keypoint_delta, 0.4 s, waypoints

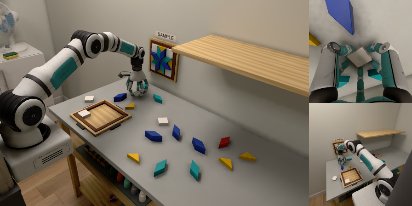R -80 694 1250, 0 100 0, 63 0 78, 64, tips 0 -40 147, 38 -13 147, 23 33 147, -23 32 147, -38 -12 147. Base. Camera 722, 2 52 85, 100 -4 0

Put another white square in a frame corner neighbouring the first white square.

R500505499502501506498500498t500501500i499501500m499499500r501499500l501500500
